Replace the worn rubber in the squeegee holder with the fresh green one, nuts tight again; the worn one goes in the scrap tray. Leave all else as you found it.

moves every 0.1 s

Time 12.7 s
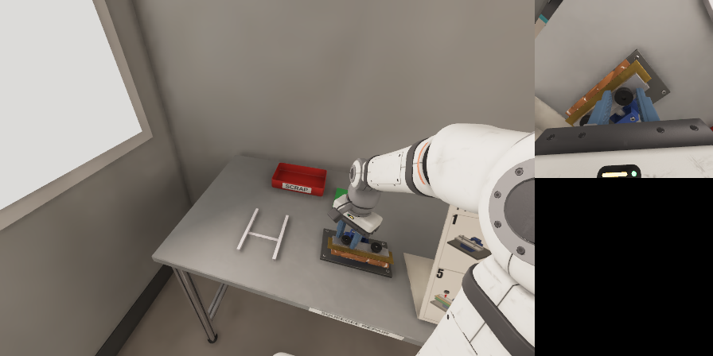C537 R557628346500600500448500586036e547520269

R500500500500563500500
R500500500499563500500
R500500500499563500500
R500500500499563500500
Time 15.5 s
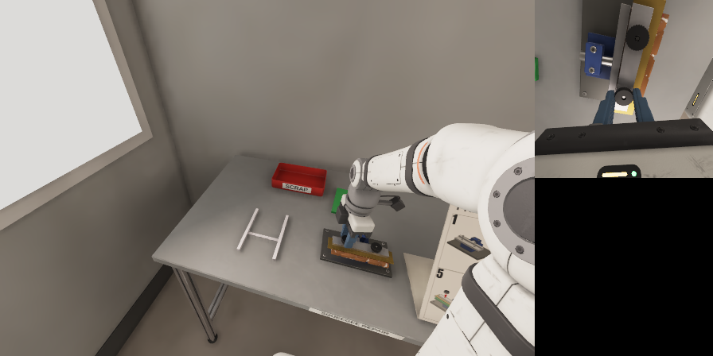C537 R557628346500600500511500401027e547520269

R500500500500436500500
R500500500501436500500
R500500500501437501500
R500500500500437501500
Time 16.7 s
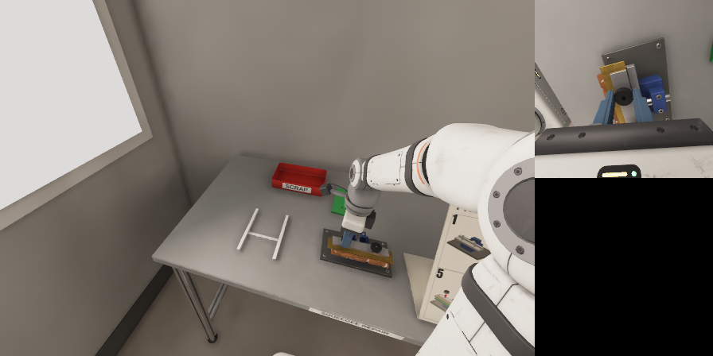C537 R557628346500600500534500594027e547520269

R501500500500437501500
R501500500500437501500
R501500500501437500500
R501500500501437500500
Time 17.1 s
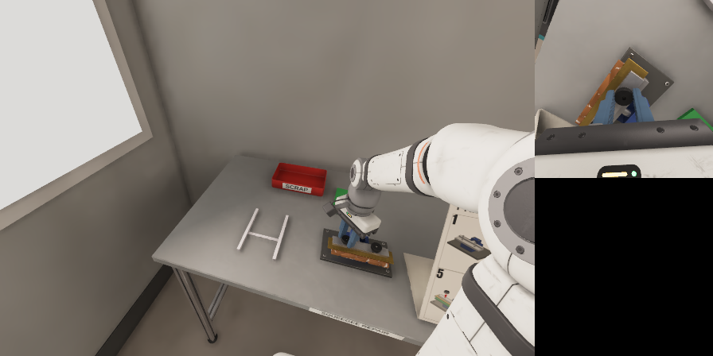C537 R557628346500600500448500586027e548520269

R501500500501437500500
R500500500500441500510
R500500500500462500500
R500500500500490500500
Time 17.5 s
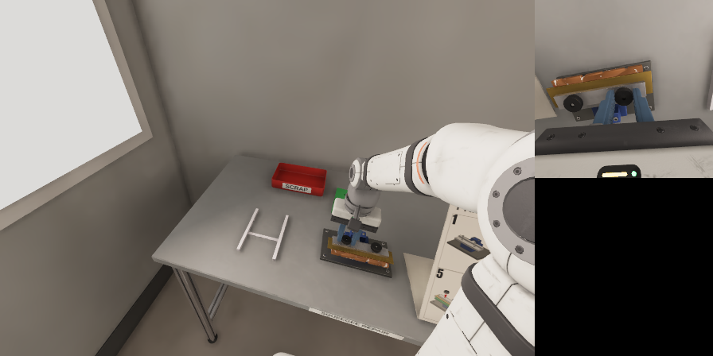C537 R557628346500600499407500537027e547520269

R500500500500523500500
R500499500500548500500
R500499500500561500500
R500500500500563500500
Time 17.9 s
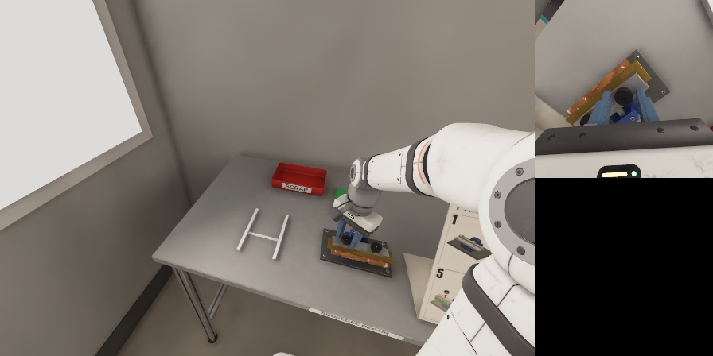C537 R557628346500600500448500586037e547520269

R500500500500563499500
R500500500500563499500
R500500500500563500500
R500500500500563500500
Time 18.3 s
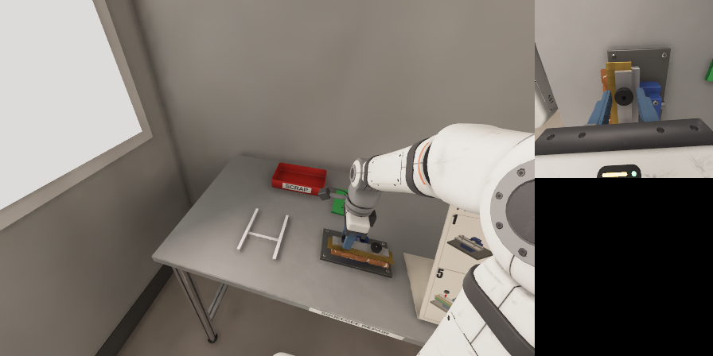C537 R557628346500600501534500594037e547520268

R501500500499563500500
R500500500499563500500
R500500500499564500500
R500500500500563500500
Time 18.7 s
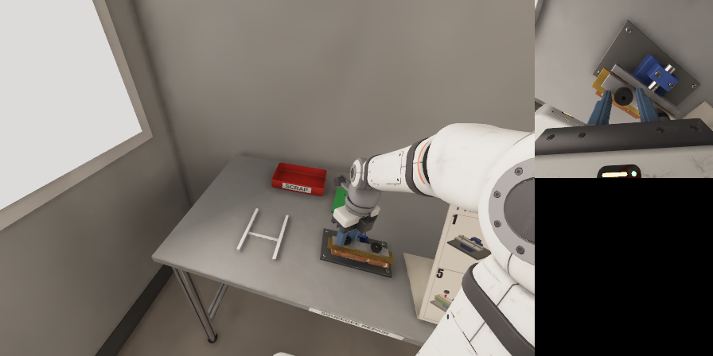C537 R557628346500600500595500532037e547520269

R500499500500563499500
R500499500500563500500
R500500500500563500500
R500500500500563500500
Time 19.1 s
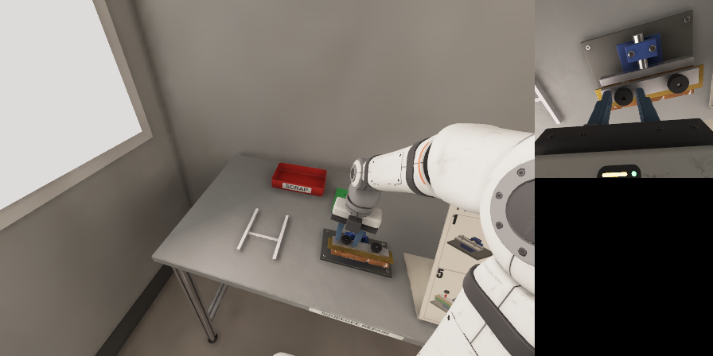C537 R557628346500600500585500447037e547520268

R500500500499563500500
R500500500499563500500
R500500500500563500500
R500500500500563499500
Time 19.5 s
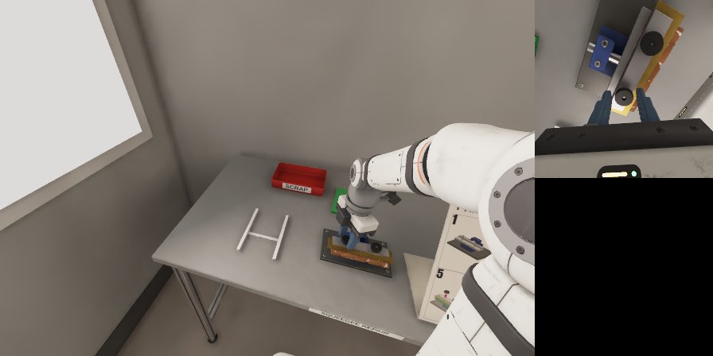C537 R557628346500600500512500401037e547520269

R500500500500564500500
R500500500500564500500
R500499500500563500500
R500499499500559500500
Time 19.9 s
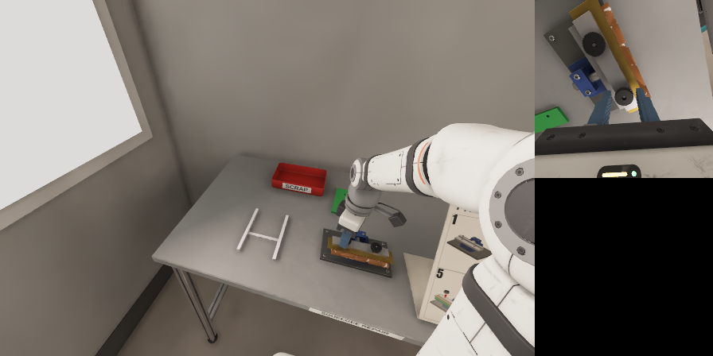C537 R557628346500600500430500429037e547520269

R500500500500538500500
R500500500500515500500
hold
R500500500
R500500500500500500484
R500500500500499500500
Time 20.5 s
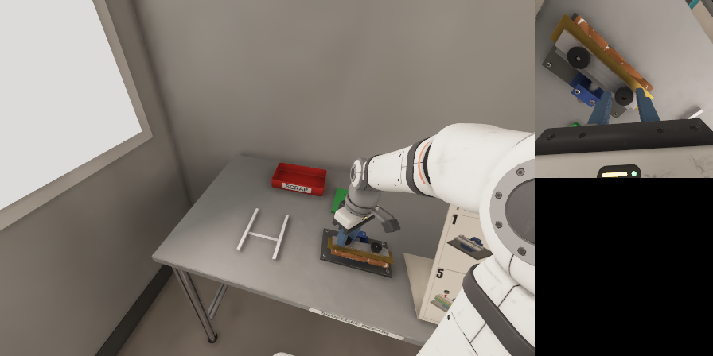C537 R557628346500600500415500447037e547520269

R500500500500494500500
R500500500500474500500
R500500500500452500500
R500500500500439500500
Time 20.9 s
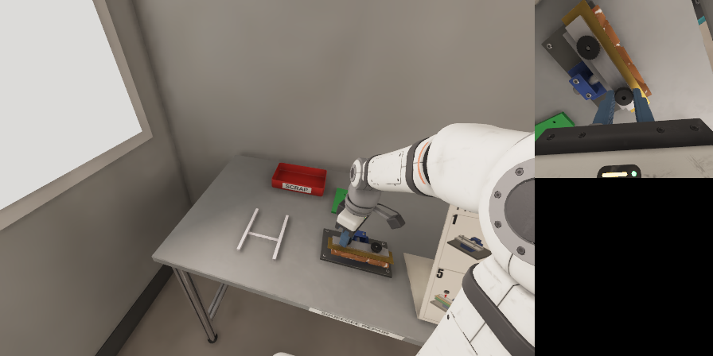C537 R557628346500600500438500421027e547520269

R500500500500437500500
R501500500500437500500
R501500500500437500500
R501500500501437501500
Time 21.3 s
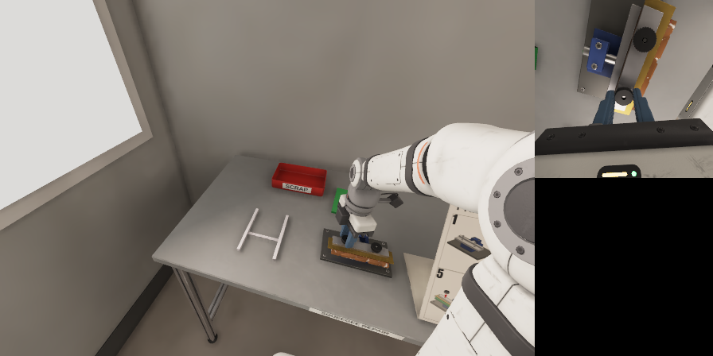C537 R557628346500600500523500403027e548520269

R500500500501437501500
R500500500501437500500
R500500500500437500500
R500500500500437500500
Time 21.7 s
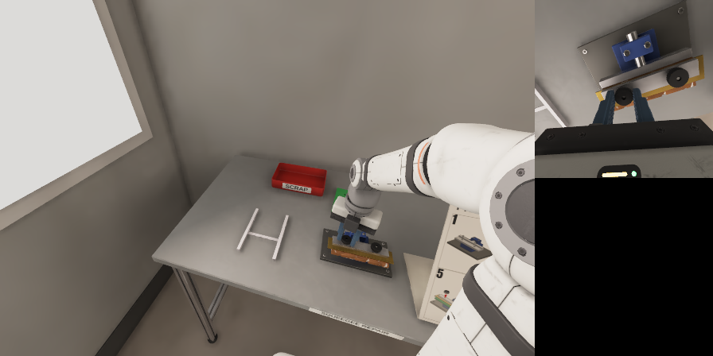C537 R557628346500600500590500456027e547520269

R500500500500437500500
R500500500501436500500
R500500500500436501500
R500500500500437501500
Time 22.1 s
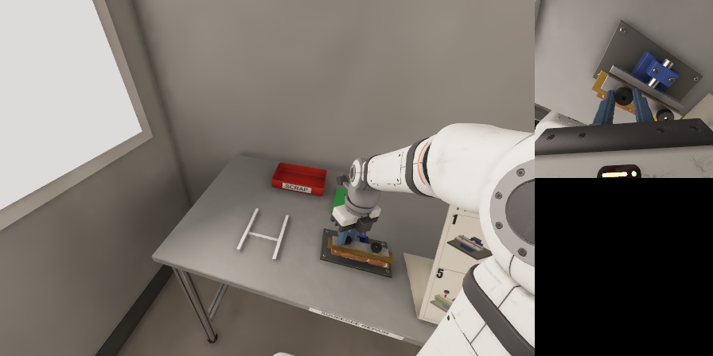C537 R557628346500600500594500533027e547520269

R500500500500437501500
R500500500501437501500
R500500500500437501500
R500500500500437500500
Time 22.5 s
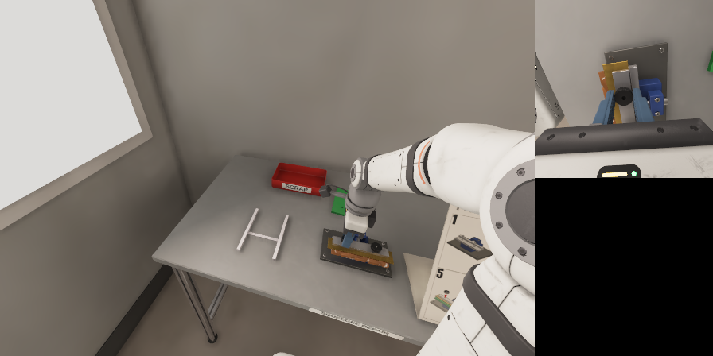C537 R557628346500600500523500597027e547520269

R500500500500437500500
R500500500500437500500
R500500500501436501500
R500500500501436501500
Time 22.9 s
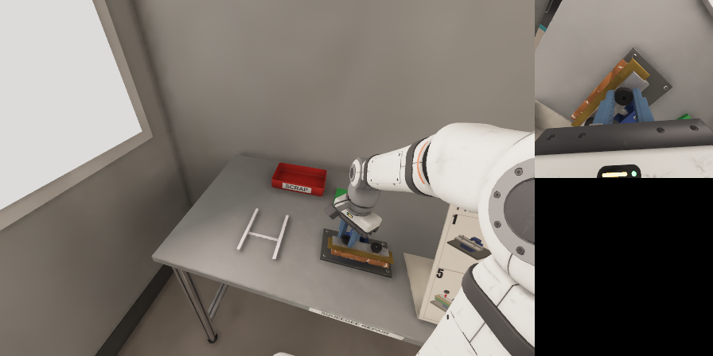C537 R557628346500600500439500579027e547520269

R500500500500441500510
R500500500500463500500
R500500500500490500500
R500500500500523500500
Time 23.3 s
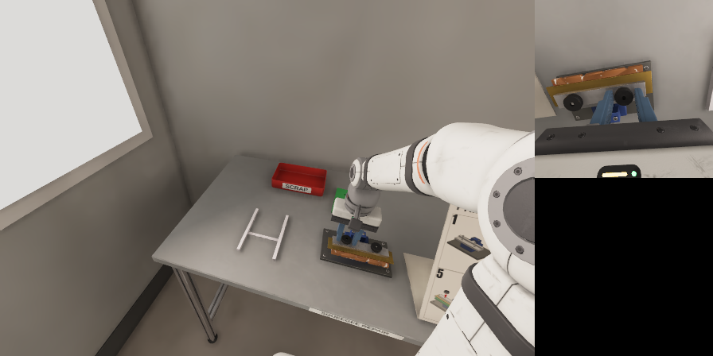C537 R557628346500600500407500537037e547520269

R500500500500548500500
R500499500500561500500
R500499500500563500500
R500500500500563499500
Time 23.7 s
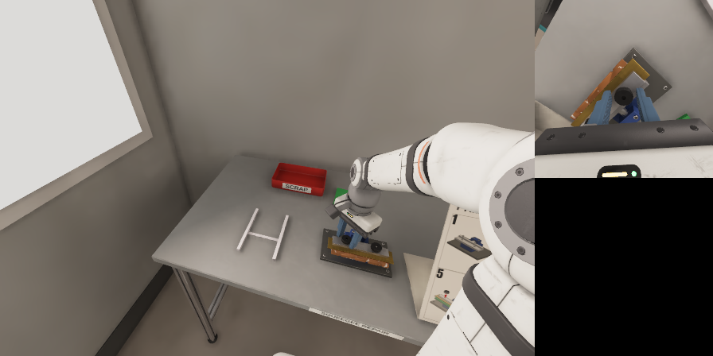C537 R557628346500600500448500585037e547520269

R500500500500563499500
R500500500500563500500
R500500500500564500500
R500500500499564500500
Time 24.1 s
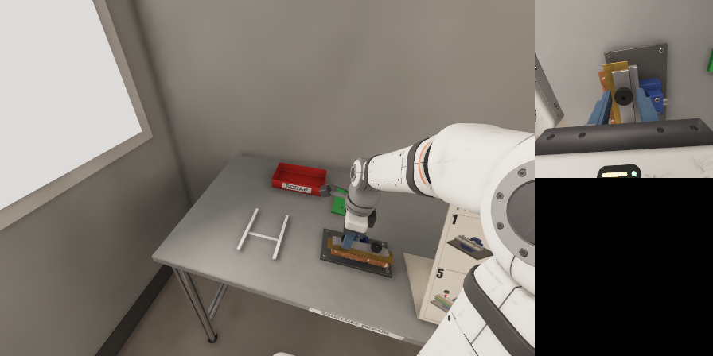C537 R557628346500600501544500590037e547520268

R500500500499563500500
R500500500500563500500
R500500500500563500500
R500499500499563500500
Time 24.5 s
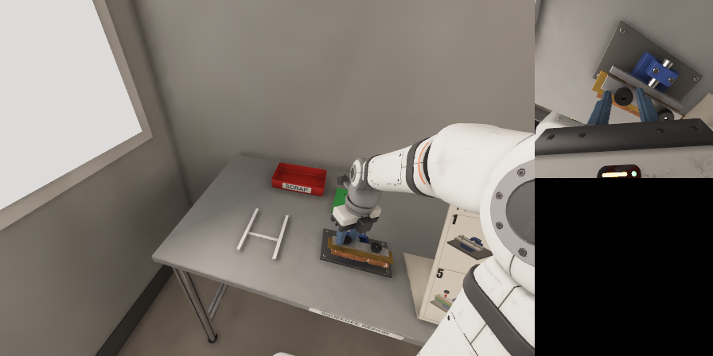C537 R557628346500600501598500522037e547520268

R500500500499563500500
R500500500500563500500
R500500499500563499500
R500499500500563500500
